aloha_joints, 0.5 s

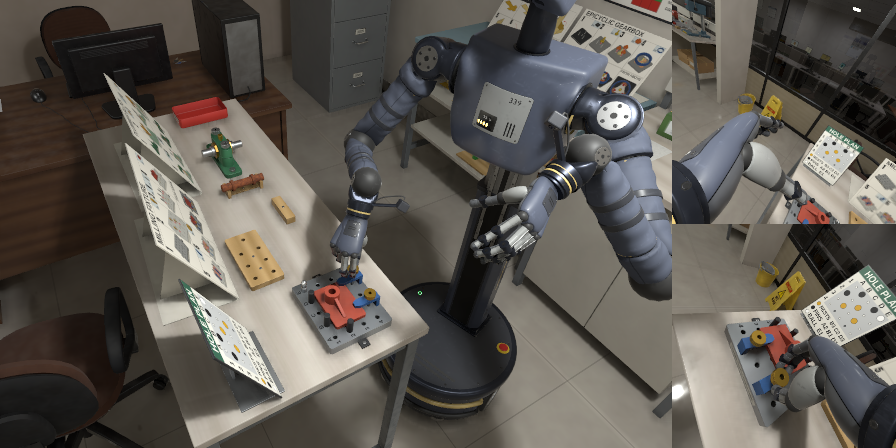R joints 18 28 -36 114 21 -75 25, 493 -118 87, 0 1 -100, 94 34 1, 22, tips 15 27 124, 24 65 125, 6 64 125, -10 43 56, -22 42 51. L joints 43 42 -18 137 40 -90 102, 517 165 436, 46 -69 -56, -84 -55 -1, 96, tips 15 12 123, 21 -106 124, 4 -106 125, -13 -107 122, -28 -104 102. Torso joints 820. Camera 1145 386 995, -56 -48 -68, -68 74 3
[0.758, 0.739, -0.308, 2.386, 0.701, -1.578, 1.784, 1.00, 0.015, 0.012, 0.123, 0.021, -0.106, 0.124, 0.004, -0.106, 0.125, -0.013, -0.107, 0.122, -0.028, -0.104, 0.102, 0.322, 0.495, -0.630, 1.986, 0.360, -1.305, 0.430, 0.23, 0.015, 0.027, 0.124, 0.024, 0.065, 0.125, 0.006, 0.064, 0.125, -0.010, 0.043, 0.056, -0.022, 0.042, 0.051, 0.820]

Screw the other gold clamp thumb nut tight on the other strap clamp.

[0.757, 0.740, -0.307, 2.387, 0.702, -1.578, 1.784, 1.00, 0.015, 0.012, 0.123, 0.021, -0.106, 0.124, 0.004, -0.106, 0.125, -0.013, -0.107, 0.122, -0.028, -0.104, 0.102, 0.299, 0.470, -0.624, 1.983, 0.298, -1.318, 0.489, 0.08, 0.016, 0.037, 0.121, 0.023, 0.059, 0.123, 0.006, 0.060, 0.123, -0.011, 0.042, 0.056, -0.021, 0.042, 0.051, 0.820]
